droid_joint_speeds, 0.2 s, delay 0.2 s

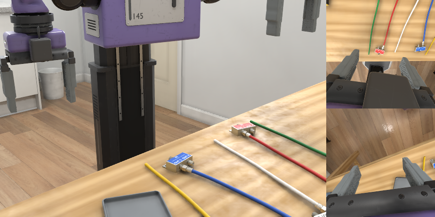R joints 157 13 -22 110 10 -50 -9, 437 -421 154, 1 0 -100, 2 100 0, 94. L joints 137 -8 25 62 15 -90 53, 585 51 265, 0 0 -100, 0 -100 0, 94. Torso joints 684. Camera 1106 -570 362, -81 49 -33, 52 85 -1

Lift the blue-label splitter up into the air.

[-0.04, 0.00, 0.18, 0.18, -0.05, 0.65, 0.81, 0.00, 0.00, 0.00, 0.00, 0.00, 0.00, 0.00, 0.00, 0.00, 0.000]
